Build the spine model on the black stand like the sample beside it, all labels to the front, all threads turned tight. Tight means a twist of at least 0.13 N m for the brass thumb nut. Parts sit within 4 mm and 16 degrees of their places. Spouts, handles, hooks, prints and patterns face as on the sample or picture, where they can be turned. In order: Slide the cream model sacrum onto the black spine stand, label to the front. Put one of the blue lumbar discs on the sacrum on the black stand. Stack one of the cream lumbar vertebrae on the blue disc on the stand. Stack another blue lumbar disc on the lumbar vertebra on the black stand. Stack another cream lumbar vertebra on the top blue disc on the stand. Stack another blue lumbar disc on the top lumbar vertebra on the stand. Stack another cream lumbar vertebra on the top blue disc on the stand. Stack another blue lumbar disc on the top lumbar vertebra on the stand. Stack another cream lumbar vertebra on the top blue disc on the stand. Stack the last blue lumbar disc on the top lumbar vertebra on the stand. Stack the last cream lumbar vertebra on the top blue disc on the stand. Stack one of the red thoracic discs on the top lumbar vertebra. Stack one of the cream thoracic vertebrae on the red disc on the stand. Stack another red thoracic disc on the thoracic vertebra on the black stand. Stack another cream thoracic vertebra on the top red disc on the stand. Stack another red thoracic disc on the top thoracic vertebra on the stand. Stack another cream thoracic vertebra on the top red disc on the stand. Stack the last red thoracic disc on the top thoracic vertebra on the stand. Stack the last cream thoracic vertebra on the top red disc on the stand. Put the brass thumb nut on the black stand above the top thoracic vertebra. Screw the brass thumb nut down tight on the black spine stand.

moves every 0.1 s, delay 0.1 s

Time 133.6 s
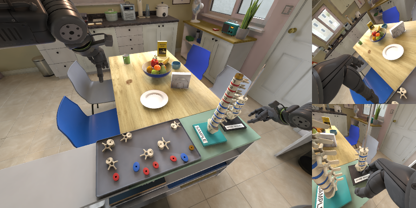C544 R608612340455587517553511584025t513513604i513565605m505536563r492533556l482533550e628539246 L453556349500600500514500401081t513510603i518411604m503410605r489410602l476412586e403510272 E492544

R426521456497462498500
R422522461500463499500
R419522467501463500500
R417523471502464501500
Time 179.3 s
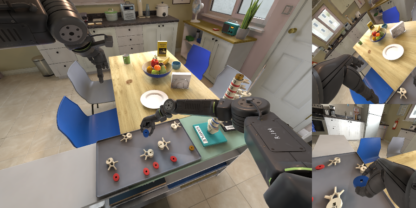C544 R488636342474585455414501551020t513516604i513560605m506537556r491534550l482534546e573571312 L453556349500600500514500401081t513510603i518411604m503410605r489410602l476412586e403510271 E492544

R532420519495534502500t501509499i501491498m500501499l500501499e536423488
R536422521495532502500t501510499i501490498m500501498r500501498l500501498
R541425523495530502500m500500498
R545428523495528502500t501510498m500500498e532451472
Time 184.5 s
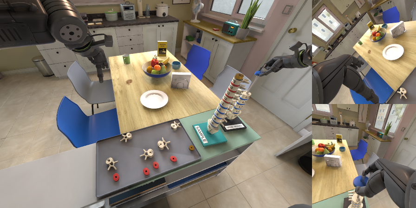C544 R623574379453586519538501592020t513516604i512561605m506537556r492535550l482534546e620542275 L453556349500600500514500401081t513510603i518411604m503410605r489410602l476412586e403510271 E492544

R499561498e500514503
R499552498
R499541498t500507500i501493499
R499530498t500508499i501492498m500500499
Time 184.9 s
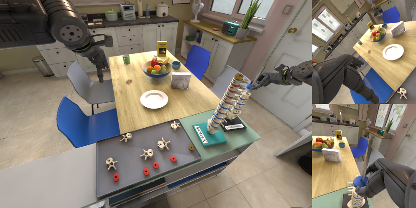C544 R623593379452586518538501592020t512516604i512560605m506537557r492535550l482534546e620547275 L453556349500600500514500401081t513510603i518411604m503410605r489410602l476412586e402510271 E492544

R499522498t500506499i501494499r500500499
R499513498t500502500i500498500r500500499
R499507498t500499500i500501500m500500501r500500501
Rt500498500i500501500m500500501r500500501
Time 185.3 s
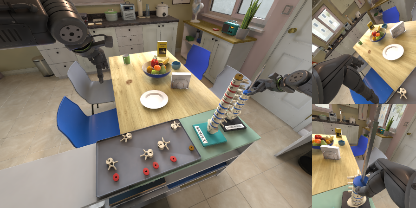C544 R623601379453586519538501592020t512516605i512561605m506537556r492535550l482534546e620549276 L453556349500600500514500401081t513510603i518411604m503410605r489410602l476412586e402510271 E492544

Rt500498500i500502500
Rt500497500i500502500
Rt500497500i500504500
Ri500504500m500500501r500500501l500500501
Rm500500503r500500502l500499502
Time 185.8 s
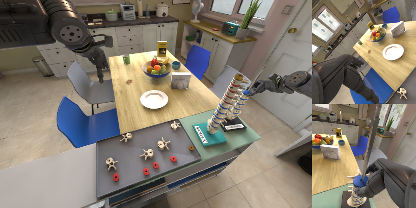C544 R623601379453586519538501592026t512513605i512565605m506537557r492535551l482534546e620550276 L453556349500600500514500401081t513510603i518411604m503410605r489410602l476412586e402510271 E492544

R499497498m500500504l500499502
R500491496500503499500m500500504l500499502
R501484491500506498500t500498500i500502500r500500502
R501482480500508497500t500494500i500505500l500500502
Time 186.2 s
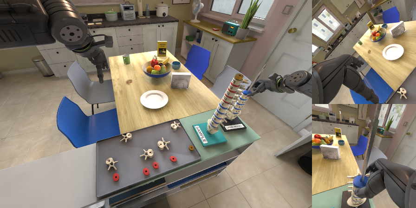C544 R623600378453586519539501592027t512512604i512567605m506536561r492535553l482532548e620549276 L453556349500600500514500401081t513510603i518411604m503410605r489410602l476412586e402510271 E492544

R500484466499508497500
R497489452499505496500r500499501
R494493441498501496500
R489498432498495495500r500499501
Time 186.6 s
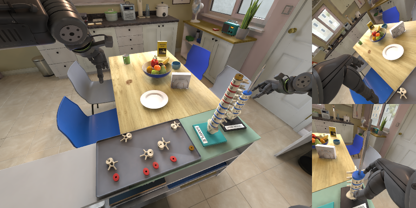C544 R623596368458588522546500589035t512507605i512572605m506537562r492534554l482533550e625550265 L453556349500600500514500401081t513510603i518411604m503410605r489410602l476412586e403510271 E492544

R483503426498489495500e508532433
R475508423498483495500
R467512424497479495500
R458516430497474495500
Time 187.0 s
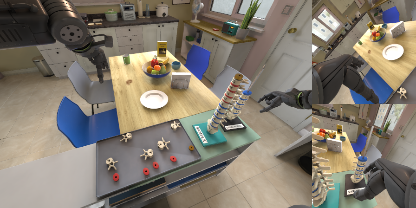C544 R618598346461591516537499593035t512506604i512572605m506537562r492534555l482533550e628560244 L453556349500600500514500401081t513510603i518411604m503410605r489410602l476412586e402510272 E492544

R448519438498471495500
R439523450498469495500e495510471
R431525462499469495500e497506488
R425527475499471496500e501499506
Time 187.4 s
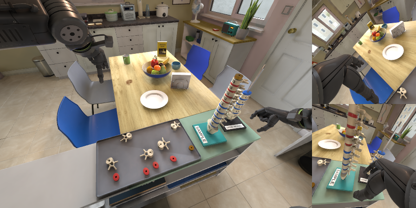C544 R602604327464593503508499600036t512506604i512572605m506537562r492534555l482533550e627566229 L453556350500600500514500401081t513510603i518411604m503410605r489410602l476412586e403510272 E492544

R421528487499473496500e505491525
R419528497500476496500e507482544
R420529505500480496500e506473563
R420529511501484497500e502469578
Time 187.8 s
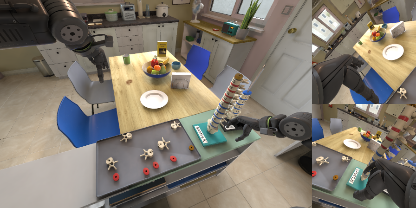C544 R579613323470595494480500598036t512506604i512572605m506537562r492534555l482533550e628564234 L453556350500600500514500401081t513510603i518411604m503410605r489410602l476412586e403510272 E492544

R421530514501487497500
R422530516501490498500
R425530517501494498500
R425533518501498498500
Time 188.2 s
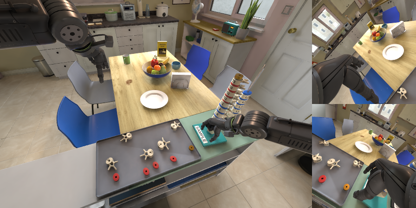C544 R555622328475596491467501595036t512506604i512572605m506537562r492534555l482533550e627555258 L453556349500600500514500401081t513510603i518411604m503410605r489410602l476412586e403510272 E492544

R422536517501502497500
R421539514501506497500
R423540511502510498500
R433538506502512498500
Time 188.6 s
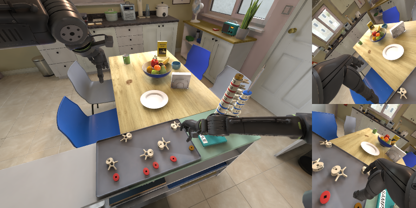C544 R533633334479597491470502595036t512506604i512572605m506537562r492534555l482533550e615557285 L453556349500600500514500401081t513510603i518411604m503410605r489410602l476412586e403510271 E492544

R444535501502513499500
R457529497501512499500
R468523494501510499500
R480515495
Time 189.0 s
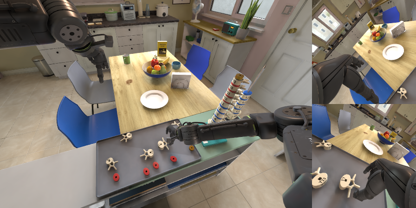C544 R516644335479598495482501598036t512506604i512572605m506537562r492534555l482533550e599568300 L453556349500600500514500401081t513510603i518411604m503410605r489410602l476412586e403510271 E492544

R489508497
R495503498
R498502498500501500500
hold
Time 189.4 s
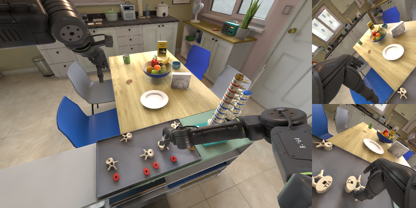C544 R512647334480598497486500599036t512506604i512572605m506537562r492534555l482533550e593573302 L453556349500600500514500401081t513510603i518411604m503410605r489410602l476412586e403510271 E492544

hold
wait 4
R501499500
hold
hold
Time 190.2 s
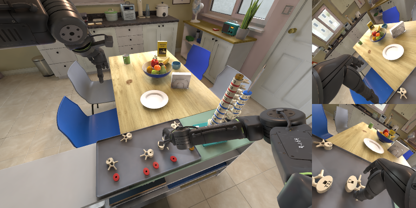C544 R512647334480598497487500599036t512506604i512572605m506537562r492534555l482533550e593574303 L453556349500600500514500401081t513510603i518411604m503410605r489410602l476412586e403510271 E492544

R501500499
hold
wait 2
R494507498500498500500
R488514497500497500500
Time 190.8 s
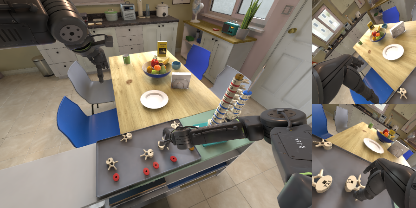C544 R512647334480598497487500599036t512506604i512572605m506537562r492534555l482533550e593574302 L453556349500600500514500401081t513510603i518411604m503410605r489410602l476412586e403510271 E492544

R486522497
R489525498501498500500e485516503
R493523498e489513502
R497519498t500503500i500498500
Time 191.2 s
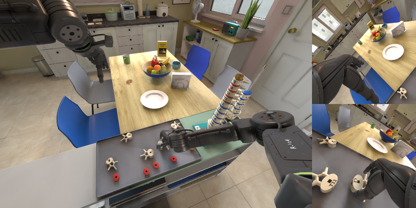C544 R509654334480598496484500599036t512506604i512572605m506537562r492534555l482533550e590577303 L453556349500600500514500401081t513510603i518411604m503410605r489410602l476412586e403510271 E492544

R499512499t500505500i500496500
Ri500496500
R500503499t500504500i500495500
Rt500504500i500495500
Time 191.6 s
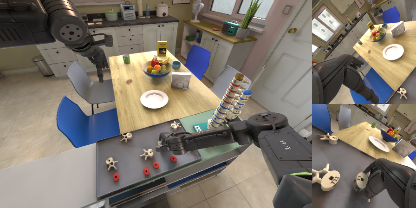C544 R508658334480598497484500599029t512510604i512568605m506537562r492534555l482533550e588580303 L453556349500600500514500401081t513510603i518411604m503410605r489410602l476412586e403510271 E492544

Ri500495500
Rt500504500i500494500
Rt501504500
Rt501511498i501489498m500500498r500500498l500501498
Rt501518497i502483496m500500497l501500498
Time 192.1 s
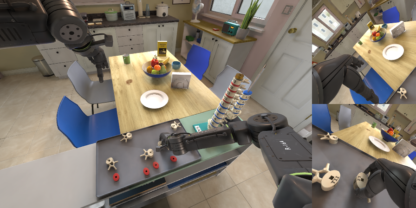C544 R508658333480598497484500599026t512512605i512564606m506537562r492534555l482533550e588580303 L453556349500600500514500401081t513510603i518411604m503410605r489410602l476412586e403510271 E492544

Rt501519497r500500497l501500498
R500498499500499500500t501520496i503481495m500500497l501500498
R500495499500496500500m500500497r500500498
R500491500500492500500r500500498l500500498
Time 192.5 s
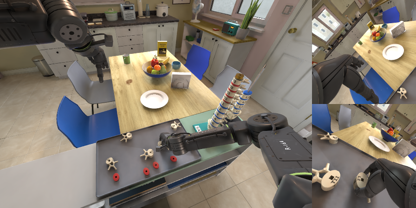C544 R508658333480598497484500599024t512513605i512563605m506537559r492534552l483533547e588580303 L453556349500600500514500401081t513510603i518411604m503410605r489410602l476412586e403510271 E492544

R499490500498483499500m500500497r500500498l500500498
R497489501496474498500e498471511
R495488503492469495500m500500498r500500498l500500498
R492486505490468492500
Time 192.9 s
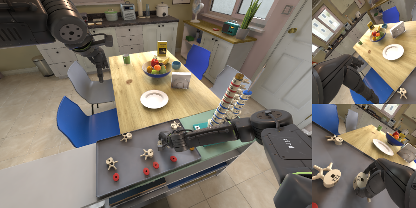C544 R508656333482598492469502595024t512513604i513563605m506537555r492534550l482533545e589576304 L453556349500600500514500401081t513510603i518411604m503410605r489410602l476412586e403510271 E492544

R491485507490469489500m500501498r499501498l500501499e468450525
R490485507491471488500e463459522
R490486507492473488500e467471516
R489488506493474489500e472485511
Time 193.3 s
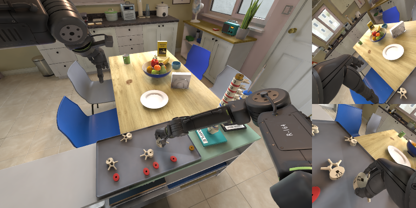C544 R506652335497597478440516578024t512513604i513563605m506537553r492534548l482534544e581561312 L453556349500600500514500401081t513510603i518411604m503410605r489410602l476412586e403510271 E492544

R489491504495473490500
R490494503496471492500t502520496r500501499l500501499
R491498502497469494500
R492500502498468497500
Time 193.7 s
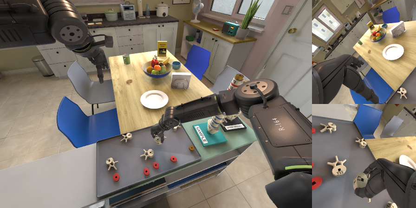C544 R503649337515595474423528557024t512513604i513563605m506538553r491535548l482534543e572558315 L453556349500600500514500401081t513510603i518411604m503410605r489410602l476412586e403510271 E492544

R494504500499467502500
R496506500500468507500
R498507499500470510500
R499508500499473512500
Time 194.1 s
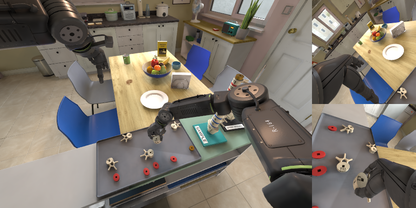C544 R501650337524595479408529527024t512513605i513563605m506538553r491535547l482535543e570563315 L454556349500600500514500401081t513510603i518411604m503410605r489410602l476412586e403510271 E492544

R500508500498475512500
R501508500497476512500
R501507500497476512500
R501507499496476512500
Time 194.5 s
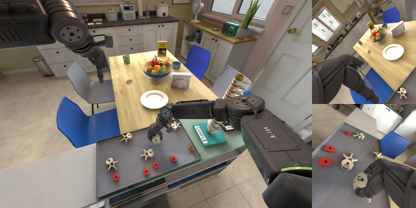C544 R500653338518597483402518499024t512513605i513563605m506538553r491535547l482535543e571572313 L453556349500600500514500401081t513510603i518411604m503410605r489410602l476412586e403510271 E492544

R500507499496476511500
R500507499495476510500
R500505499496477508500e474513501
R500504499497479505500e473506503
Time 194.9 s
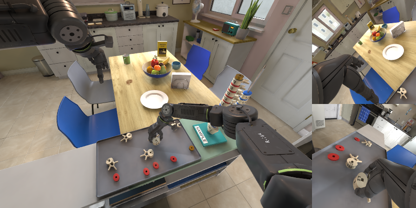C544 R500655338510598482404505473024t512513605i513563605m506538553r491535547l482535543e568580311 L453556349500600500514500401081t513510603i518411604m503410605r489410602l476412586e403510271 E492544

R500504499499485503500
R500505499500491501500t502515497i501486497r500501500
R500505499t501505499i500495499
R500504499t500499500i500501500r500499500
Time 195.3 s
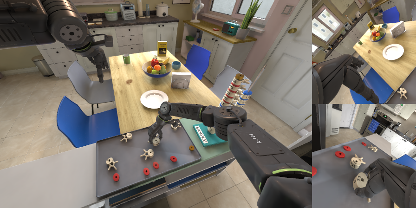C544 R500657338509598481411500455024t512513604i513563605m506538553r491535547l482535543e562581311 L454556349500600500514500401081t513510603i518411604m503410605r489410602l476412586e403510271 E492544

Rr500499500
R501501499t500498500i501502500
Rt500498500
Rt500496500i500505500m500500501r500500501l500500501
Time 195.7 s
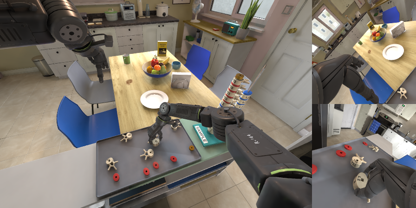C544 R500658338509598481411500454028t512511604i513565605m506538553r492535547l482535543e560582311 L454556349500600500514500401081t513510603i518411604m503410605r489410602l476412586e403510271 E492544

Rt500497500m500499505
Rt500499500m500500505r500499505l500498504
R500497499m500500505r500499504l500499503
R500489499t500501500m500500505l501499505
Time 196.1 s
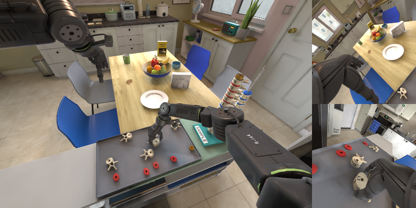C544 R500658338509598481411500454033t512508604i513569605m506537557r492534549l482534544e560582311 L454556349500600500514500401081t513510603i518411604m503410605r489410602l476412586e403510271 E492544

R500479499r500500502
R501473499499504500500l501499502
R501473499499510499500t500499500i499501500r500500502l500500501
R502479499500524498500m500500501r500500502l500500501e528483501
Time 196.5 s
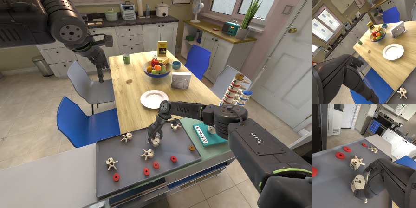C544 R500653338509598481411500455032t512509604i513570605m506537561r492534553l482533549e563579312 L454556349500600500514500401081t513510603i518411604m503410605r489410602l476412586e403510271 E492544

R501486499501536496500i500501500l500500501e535479498
R502490499502542495500
R501492498503543495500r500500501
R501493498502542496500
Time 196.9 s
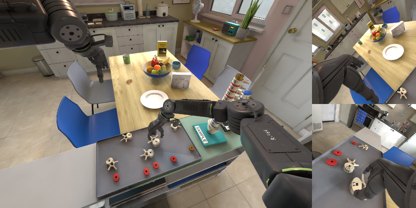C544 R501648338507598480401504484033t512508604i513571605m506537562r492534555l482533550e572573312 L453556349500600500514500401081t513510603i518411604m503410605r489410602l476412586e403510271 E492544

R501495498501540498500e513469502
R501496498499538500500e507469503
R501498499497535501500e502474503
R501499499496531503500e503485501
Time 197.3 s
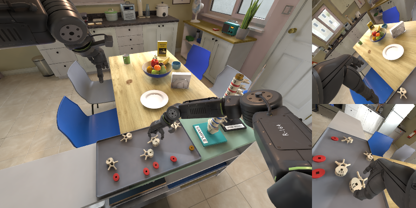C544 R501647338502598480404508528033t512508604i513571605m506537562r492534555l482533550e578563312 L453556349500600500514500401081t513510603i518411604m503410605r489410602l476412586e403510271 E492544

R501500499496527503500e504494499
R502500498496524504500e509504496
R502500498496525505500
R502502497496528507500
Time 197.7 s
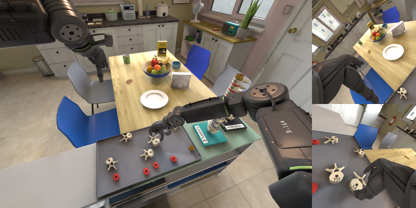C544 R501647338493597476418507556033t512508604i513571605m506537562r492534555l482533550e580560312 L454556349500600500514500401081t513510603i518411604m503410605r489410602l476412586e403510271 E492544

R502503497496533509500
R502504498496538511500
R504504499497542513500
R504504499498545514500
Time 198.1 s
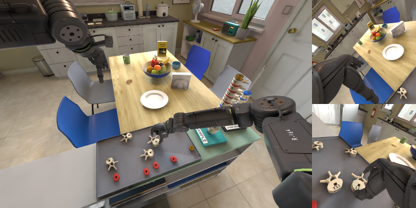C544 R501648337477594476439505579033t512508604i513571605m506537562r492534555l482533550e587570307 L453556349500600500514500401081t513510603i518411604m503410605r489410602l476412586e403510271 E492544

R505503499500546514500
R504502498501547513500e505549469
R503502498502547511500
R502504497502543509500
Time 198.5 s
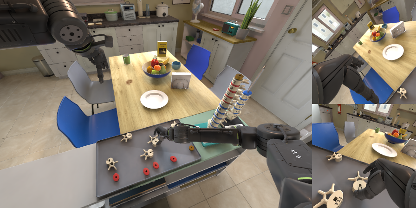C544 R501649338456589491483502599033t512508604i513571605m506537562r492534555l482533550e593587296 L453556349500600500514500401081t513510603i518411604m503410605r489410602l476412586e403510271 E492544

R501507497502537507500
R500514497502525504500
R499521498
R499523498e490512496
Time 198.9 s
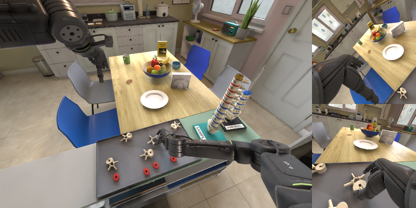C544 R502651338449585513524500597033t512508604i513571605m506537562r492534555l482533550e590598290 L453556349500600500514500401081t513510603i518411604m503410605r489410602l476412586e403510271 E492544

R499520498t500503500i500497500
R500513499t500505500i500495500
R500508499t500505500
Rt500504500i500495500
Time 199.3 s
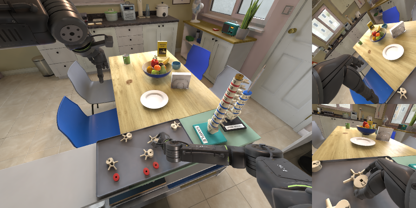C544 R501657338450585516529500596030t512510604i513568605m506537562r492534555l482533550e587601289 L453556349500600500514500401081t513510603i518411604m503410605r489410602l476412586e403510271 E492544

Rt500504500i500495500
Rt500504500i500495500
Rt500504500i500498500
Rt500505499i500494499
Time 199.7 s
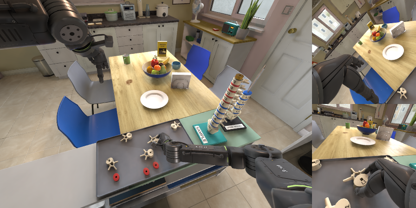C544 R501658338449585516529500596024t513514605i513564606m506537562r492534555l482533550e587602289 L453556349500600500514500401081t513510603i518411604m503410605r489410602l476412586e403510271 E492544

Rt501512498i501487497m500500497r500500498l500500498
Rt501518496i502481495
Ri502483496r500500497l501500498
R500498499t501519496i502482496m500500497l501500498
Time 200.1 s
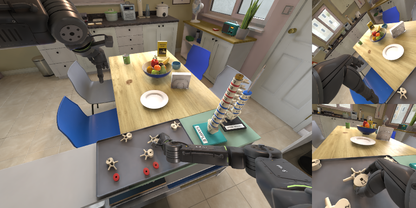C544 R501658338450585516529500596022t513515604i512562605m506537560r492534554l482533549e587602289 L453556349500600500514500401081t513510603i518411604m503410605r489410602l476412586e403510271 E492544

R500489499r500500498
R501477500i503482496m500500497r500500498l500500498
R502459501
R504445504m500500497r500500498l500500498e512477513
